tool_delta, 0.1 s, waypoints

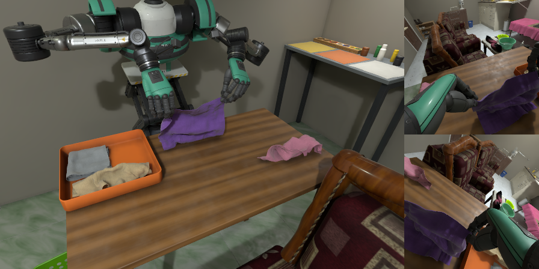R -104 373 667, 6 99 10, 46 6 -89, 0, tips 15 42 123, 20 55 125, 4 55 125, -13 50 121, -27 52 110. L 77 371 764, -42 90 -13, -45 -8 89, 0, tips 14 -41 126, 22 -50 126, 4 -50 126, -13 -47 122, -28 -49 109. Base. Camera 541, 0 56 83, 100 -1 0

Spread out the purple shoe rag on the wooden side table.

R498518517495500500501t501508497i500492497m500499500r500502500l500500500 L493482516505501502500t502484495i499508497m500504498r500499500l500499500 B500500500
